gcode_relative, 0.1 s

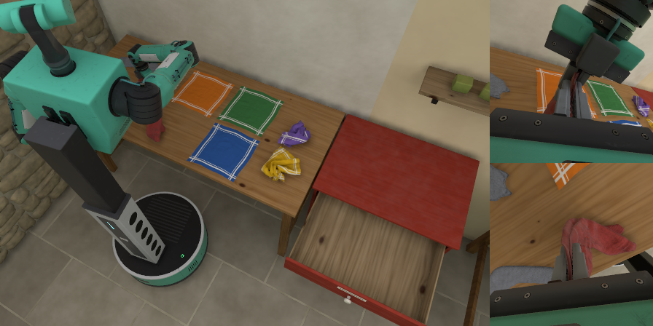R 535 125 1004, -2 -2 -100, -50 -87 2, 5. L 511 140 1040, 86 -50 -14, -44 -84 30, 5. Base. Camera -537 -849 2385, 48 20 -85, 34 -94 -4

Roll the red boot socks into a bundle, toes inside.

T1 G91 G1 X-0.1 Y-0.1 Z-0.3 A0.0 B0.0 C0.0 S0.0
T2 G91 G1 X0.0 Y0.0 Z0.0 A0.0 B0.0 C0.0 S0.0
